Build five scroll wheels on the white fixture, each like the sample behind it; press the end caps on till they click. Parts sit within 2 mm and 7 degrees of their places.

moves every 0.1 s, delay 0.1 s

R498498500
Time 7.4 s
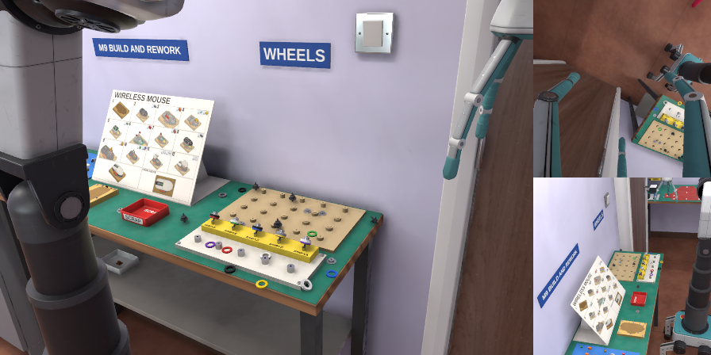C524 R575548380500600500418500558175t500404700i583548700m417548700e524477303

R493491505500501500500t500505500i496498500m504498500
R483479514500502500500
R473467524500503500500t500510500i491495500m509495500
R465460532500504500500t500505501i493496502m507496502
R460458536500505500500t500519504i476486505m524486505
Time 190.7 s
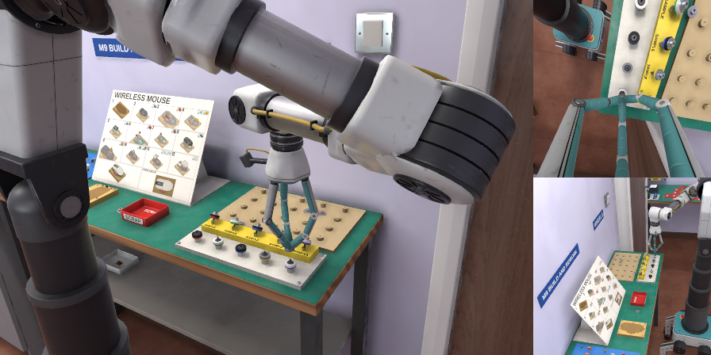C524 R507613435500600500577500564000t500494699i506504699m496503699e541532351

R499512500
R499510500
R499508500500500500500
R499506500
R498505500
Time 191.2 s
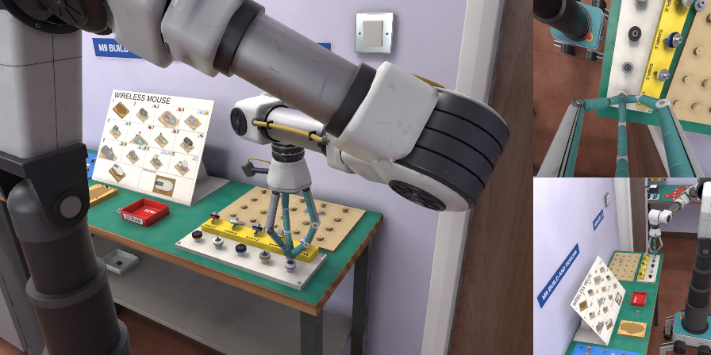C524 R508618435500600500577500564000t500494699i506504699m496503699e540534351

R498504499
R498503499
hold
R499500500
hold
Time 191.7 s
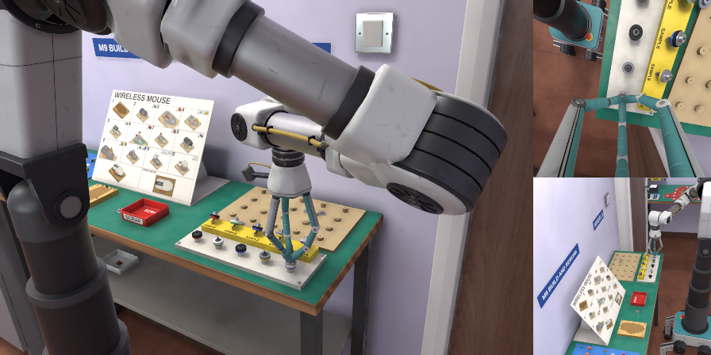C524 R508620435500600500577500564000t500494699i506504699m496503699e540535351

hold
R499501500t500518492i477486488m522487489
R499504500t500529486i464479478m535479479
R498506500t500532484i460477475m538477476
R498508499m538477475
R499510499
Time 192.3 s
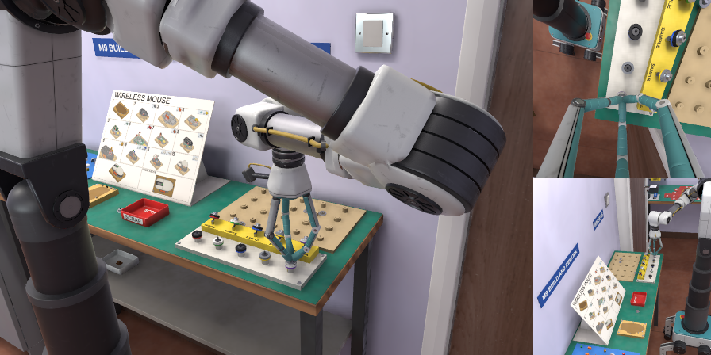C524 R508620435500600500577500564000t500494698i506504699m496503699e540535351

R499512500t500532484i460476475
R499514500
R499515500
hold
hold
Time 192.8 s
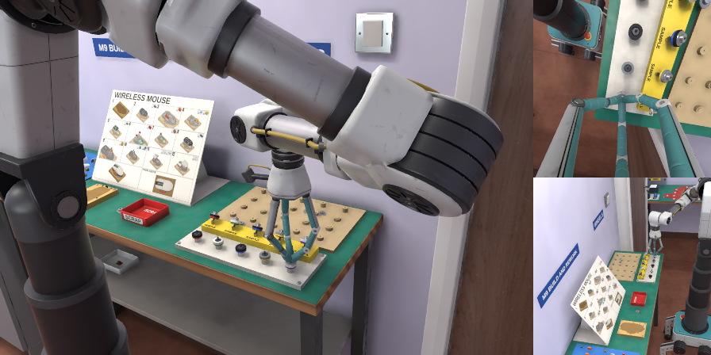C524 R508621436501600501577499564000t500493698i506503699m496502698e539535351

R499511499
R499507499e502497499
R499503499
R498500499
R498497499
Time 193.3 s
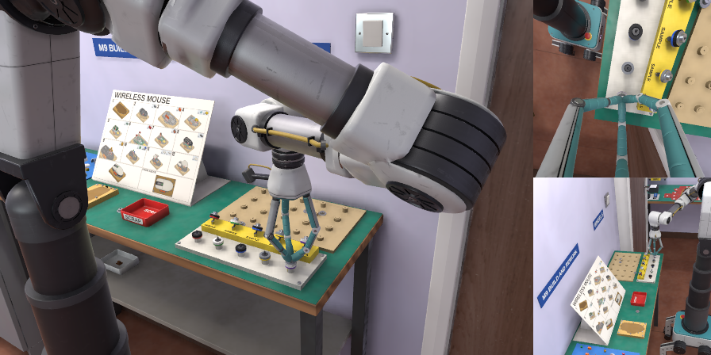C524 R508621435500600501577499564000t500494698i506503699m496502698e540534351

R498495499
R498494499
R498494499
hold
hold
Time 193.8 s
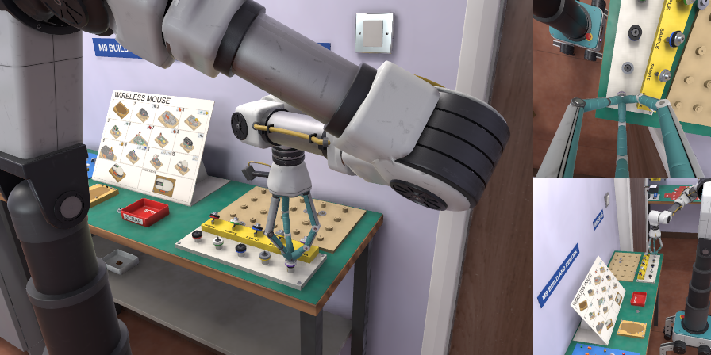C524 R508619435500600500577500564000t500494698i506504699m496503698e540534351

hold
R499500500
R499502500
R498503500
R498503499m538478476
R498502499t500523490i471483483m528484484
